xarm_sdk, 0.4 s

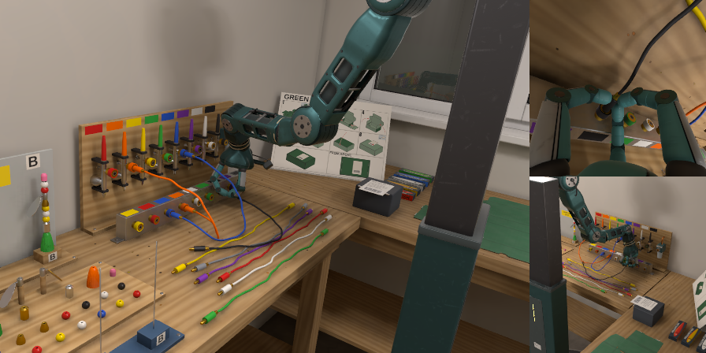R 499 -130 882, 6 21 -98, -3 98 20, 9, tips 0 -19 136, 8 4 136, -9 5 137. Base. Camera -167 1000 1403, 42 -85 -32, -88 -47 10
arm.set_servo_cartesian([499.4, -130.3, 881.7, 168.2, 4.0, -178.9])
arm.set_gripper_position(49)
arm.move_thumb(0.0, -18.7, 136.5)
arm.move_index(7.7, 4.4, 136.0)
arm.move_middle(-8.9, 5.1, 137.4)
base.move(0.0, 0.0, 0.0)

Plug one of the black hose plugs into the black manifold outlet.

arm.set_servo_cartesian([491.1, -130.3, 897.2, 168.2, 4.0, -178.7])
arm.set_gripper_position(143)
arm.move_thumb(0.0, -25.7, 135.9)
arm.move_index(17.8, 10.1, 135.3)
arm.move_middle(-19.1, 10.9, 136.6)
base.move(0.1, 0.0, 0.0)
